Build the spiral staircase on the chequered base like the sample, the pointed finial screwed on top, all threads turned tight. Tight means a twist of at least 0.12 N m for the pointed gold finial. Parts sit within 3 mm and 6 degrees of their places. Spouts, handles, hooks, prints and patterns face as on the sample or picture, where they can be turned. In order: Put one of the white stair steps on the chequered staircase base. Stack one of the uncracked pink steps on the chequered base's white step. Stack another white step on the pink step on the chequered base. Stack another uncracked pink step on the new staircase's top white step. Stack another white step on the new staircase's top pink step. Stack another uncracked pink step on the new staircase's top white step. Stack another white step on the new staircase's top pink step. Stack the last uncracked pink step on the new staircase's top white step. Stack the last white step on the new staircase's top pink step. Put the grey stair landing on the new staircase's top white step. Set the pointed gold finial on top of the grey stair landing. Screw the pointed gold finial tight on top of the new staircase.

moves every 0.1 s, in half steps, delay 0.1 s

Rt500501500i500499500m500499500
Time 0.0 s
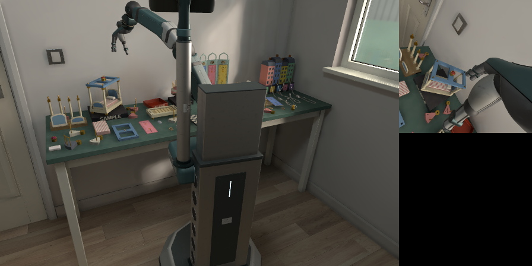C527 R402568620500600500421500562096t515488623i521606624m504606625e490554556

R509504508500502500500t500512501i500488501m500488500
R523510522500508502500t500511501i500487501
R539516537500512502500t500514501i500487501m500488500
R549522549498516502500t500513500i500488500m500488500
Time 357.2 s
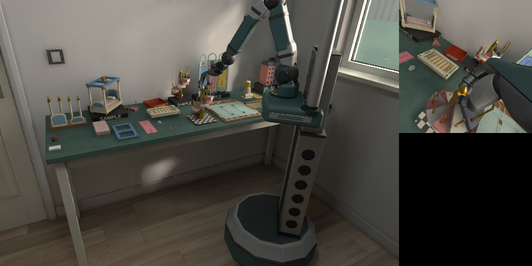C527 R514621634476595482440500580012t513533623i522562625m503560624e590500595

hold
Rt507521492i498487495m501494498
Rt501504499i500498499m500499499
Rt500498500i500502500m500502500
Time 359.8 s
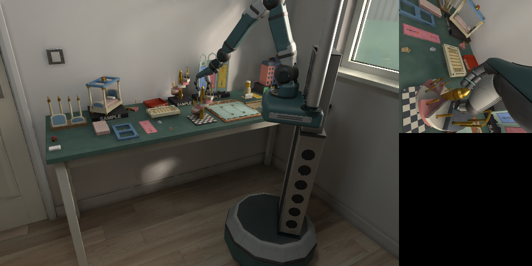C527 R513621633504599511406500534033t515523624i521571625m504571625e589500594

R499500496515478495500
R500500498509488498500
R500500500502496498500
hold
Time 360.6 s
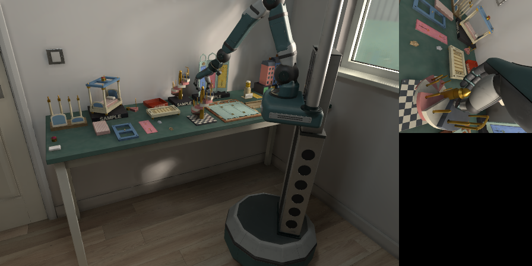C527 R513621633505598520402500522026t515526624i521567625m504567625e589500594

Rt500504500m500496500
Rt500504500i500496500m500496500
Rt500504500i500496500m500496500
Rt500499500i500496500m500496500
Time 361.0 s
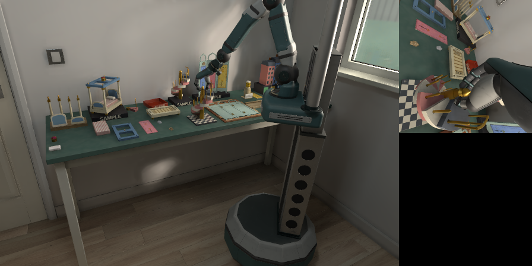C527 R513621633505598520402500522019t515530625i521564625m504563625e589500594

Ri500501500m500496500
Rm500495500
Rt501515496i500492498m500498499
Rt502525492i499484495m500494497
Rt502518494i499489496m500496497
R500500500495508503500t502519494i499487496m500494497
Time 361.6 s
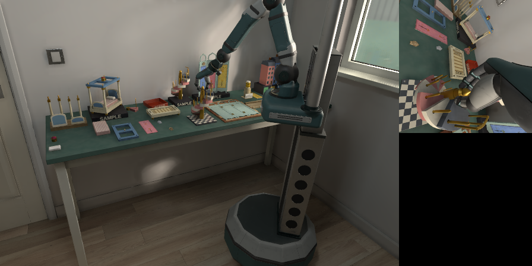C527 R513621633505598520402500522014t515531624i521562625m504560625e589500594

R500500502489516504500t503523492i499485495m501493497
R500500502487518503500t504525491i499484495m501493497
R500500502487518503500t504526490i499483494m501492497
R502500502487520505500t506530487i499481492m500491496
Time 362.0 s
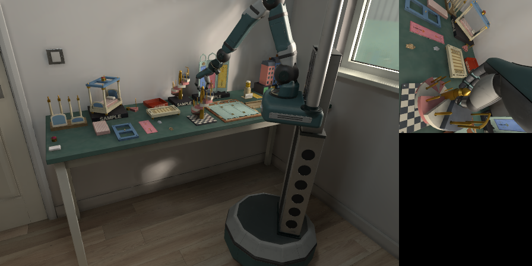C527 R513621633504599513405500531014t513532624i521561625m504559625e589500594

R502500502488520506500t507533485i499479491m500490495
R502500502488518506500t508534484i499479490
R502500502488518506500
R502500502488520506500i501478490
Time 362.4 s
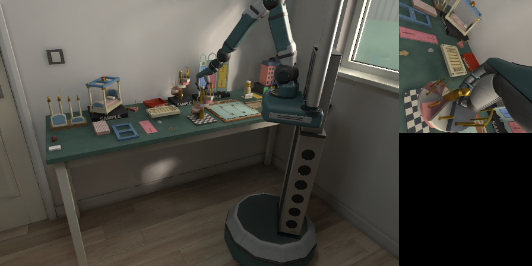C527 R513621633501600504410500544013t511532624i519561625m504559624e589500594

R502498502488520506500
R502500502488520508500
R502500502490520508500t511533485
R502500502490518508500
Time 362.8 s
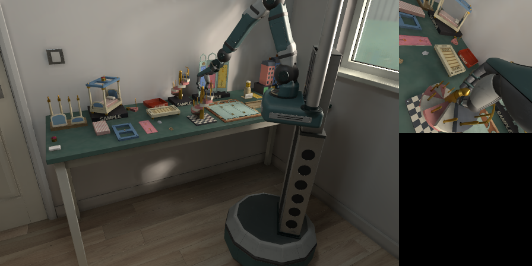C527 R513621633496600495418500557013t511533624i519561625m503560624e589500595

R502500502490520508500
R502498502490520510500
R502500502490520510500
R502500502490518510500
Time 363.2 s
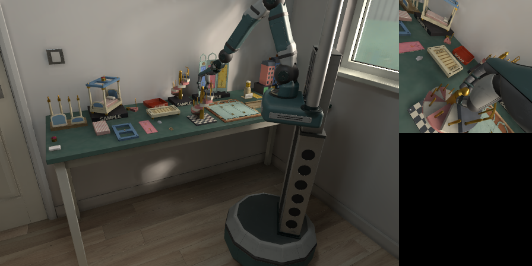C527 R513621633489599488427500568013t512533624i519561625m503561624e590500595

R502498500490518510500
R502498500489518512500
R502498500491518510500
R502498500494512507500
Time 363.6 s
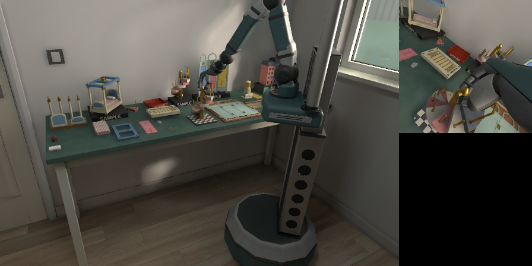C527 R513621633479596483437500577013t511533624i519561625m503561624e590500595

R500498500t512533485
hold
hold
hold
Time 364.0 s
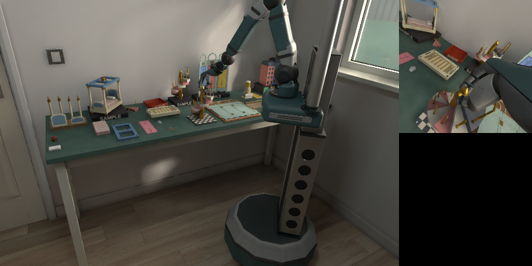C527 R513621633475595482440500580013t511533624i519561625m503561624e590500595

hold
hold
Rt513533485
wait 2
R498496500t506518494i501489496m501494498
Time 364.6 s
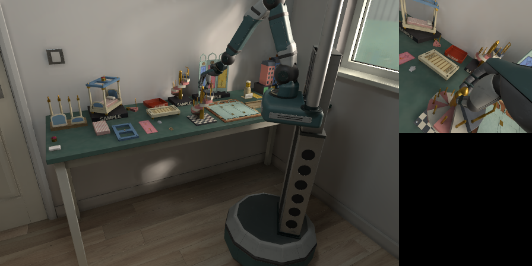C527 R513621633475595482440500580013t512533624i519561625m503561624e590500595

Rt499500500i500499500m500500501
Rt499498500i500502500m500502500
Rt500496500i499504500m500505500
Rt502491500i499510500m500510500
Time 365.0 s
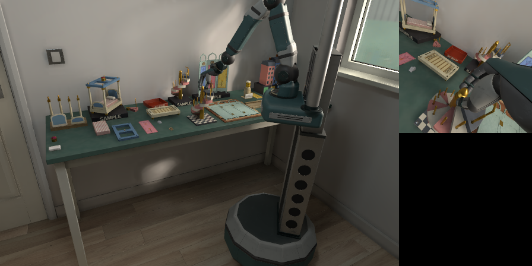C527 R513620633475595482440500580018t510530624i520563625m503562625e590500595

Rt504491500i501510500m500509500
Rt504494500i501505500m501505500
Rt502499500i502501500m501501500
Rt501501500
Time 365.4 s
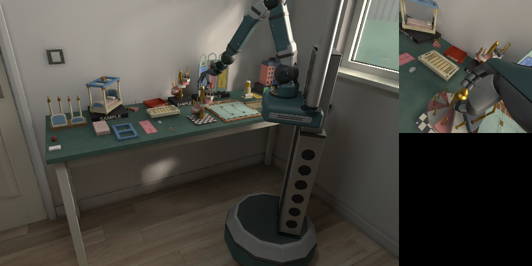C527 R513620633475595482441500580034t514522624i520571625m504571625e590500595

hold
hold
R500500500500500500500
hold
R502502500
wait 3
R500500500506490493500
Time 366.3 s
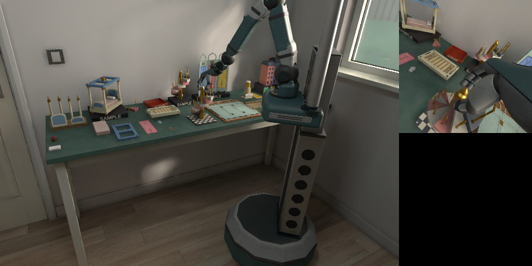C527 R513621633475595482441500580033t515523624i521571625m504571625e590500595

R498500500509480488500
R498500500511476486500
R498500500514474485500
R498498500516472485500
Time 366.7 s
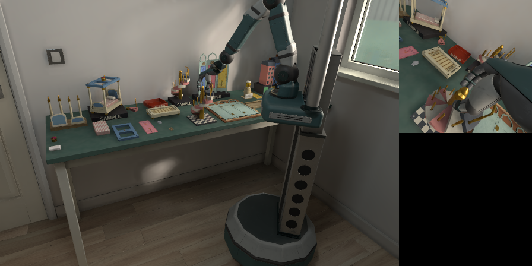C527 R513621633484598485432500573033t515523624i521571625m504571625e590500595

R497500497515472487500
R497500497515472489500
R498500498517472489500
R499500496517472489500
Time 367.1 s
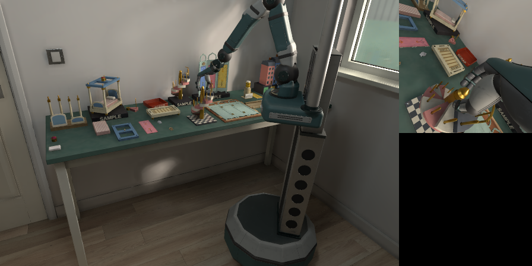C527 R513621633497600495418500557033t515523624i521571625m504571625e589500595

R499500496517472489500
R498500498518472492500
R498500498518472494500
R499500496518474494500
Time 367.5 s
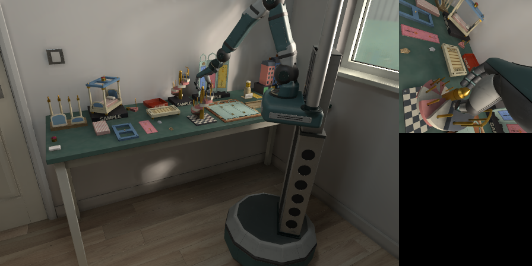C527 R513621633503600509407500537033t515523624i521571625m504571625e589500594

R499500496515478495500
R500500498509486498500
hold
R500500500500500500500
